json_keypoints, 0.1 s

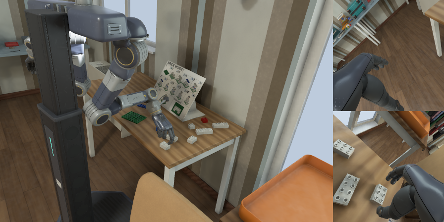R 309 -194 54, 0 0 -100, -2 -100 0, 64, tips 15 8 125, 23 87 126, 6 86 125, -10 40 67, -21 39 60. L 1 500 266, 0 -1 -100, -17 -99 1, 96, tips 15 12 123, 21 -106 124, 4 -106 125, -13 -107 122, -28 -104 102. Base. Camera -473 -898 765, 66 59 -46, 69 -72 6
{"right": {"points": [309.0, -193.9, 174.2, 309.8, -152.0, 54.2, 308.5, -235.8, 54.2], "thumb": [15.2, 7.8, 124.5], "index": [23.4, 87.4, 125.8], "middle": [5.9, 85.8, 125.5], "ring": [-9.7, 40.2, 66.6], "little": [-20.8, 39.0, 59.8]}, "left": {"points": [0.4, 501.5, 386.1, -9.1, 443.3, 266.5, 10.5, 557.7, 265.6], "thumb": [15.0, 12.0, 123.1], "index": [21.1, -105.7, 124.2], "middle": [4.0, -106.2, 125.3], "ring": [-12.5, -106.9, 121.5], "little": [-28.1, -104.4, 102.2]}, "base": [0.0, 0.0, 0.000]}

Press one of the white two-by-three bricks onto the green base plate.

{"right": {"points": [310.5, -198.0, 167.0, 310.9, -158.4, 47.0, 310.4, -237.6, 47.0], "thumb": [15.1, 10.3, 124.5], "index": [23.4, 84.6, 125.8], "middle": [6.0, 83.5, 125.4], "ring": [-9.8, 41.0, 66.2], "little": [-20.5, 39.0, 59.7]}}
